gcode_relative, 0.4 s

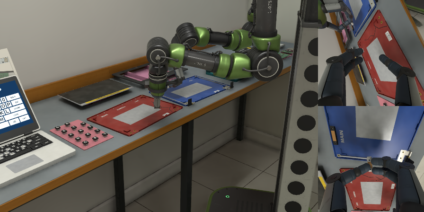R 412 -7 55, 3 -1 -100, -94 34 -3, 1, tips 0 -10 129, 12 8 131, -12 9 131. L 419 198 91, 27 -72 -64, -23 60 -77, 37, tips 0 28 145, 12 -26 146, -12 -26 146. Base. Camera 61 1456 605, 24 -89 -39, -97 -26 -1

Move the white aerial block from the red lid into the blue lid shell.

T1 G91 G1 X-0.1 Y0.0 Z0.1 A0.0 B0.0 C0.0 S0.0
T2 G91 G1 X-0.1 Y0.0 Z0.0 A0.0 B0.0 C0.0 S36.7
M100 (base) -11.5 -107.8 -7.4
